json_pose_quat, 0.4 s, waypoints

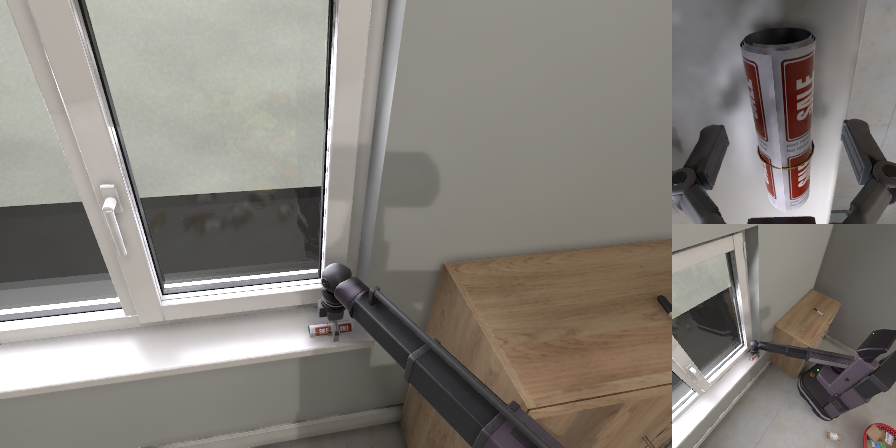R 623 557 18, 0 0 -100, -95 -31 0, 69. Camera -124 511 960, 79 6 -61, 12 -99 5
{"arm": {"position": [0.623, 0.557, 0.018], "rotation": [0.002, -0.810, 0.586, 0.000], "gripper": 0.069}}

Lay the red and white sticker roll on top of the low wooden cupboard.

{"arm": {"position": [0.623, 0.557, 0.017]}}
